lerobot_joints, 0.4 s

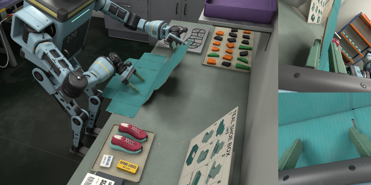R joints 84 24 -96 111 7 -83 93, 512 -44 818, 77 5 -64, 7 -100 0, 91. L joints 64 32 -30 63 135 -61 -59, 644 198 944, 36 -93 5, -80 -29 52, 17. Torso joints 428. Base. Camera 999 -1089 1751, -32 69 -65, 91 40 -3
{"right_j1.pos": 84.3, "right_j2.pos": 23.8, "right_j3.pos": -96.1, "right_j4.pos": 110.9, "right_j5.pos": 6.8, "right_j6.pos": -83.4, "right_j7.pos": 92.8, "right_grip.pos": 83, "left_j1.pos": 63.7, "left_j2.pos": 31.9, "left_j3.pos": -30.0, "left_j4.pos": 63.2, "left_j5.pos": 134.9, "left_j6.pos": -60.5, "left_j7.pos": -59.3, "left_grip.pos": 15, "t1.pos": 427.6, "forward.pos": 0.0, "left.pos": 0.0, "turn_left.pos": 0.0}

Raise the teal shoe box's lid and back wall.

{"right_j1.pos": 83.8, "right_j2.pos": 23.9, "right_j3.pos": -96.3, "right_j4.pos": 109.8, "right_j5.pos": 7.9, "right_j6.pos": -82.2, "right_j7.pos": 92.7, "right_grip.pos": 83, "left_j1.pos": 63.7, "left_j2.pos": 31.8, "left_j3.pos": -30.0, "left_j4.pos": 63.1, "left_j5.pos": 134.7, "left_j6.pos": -60.4, "left_j7.pos": -59.5, "left_grip.pos": 36, "t1.pos": 427.0, "forward.pos": 0.0, "left.pos": 0.0, "turn_left.pos": 0.0}
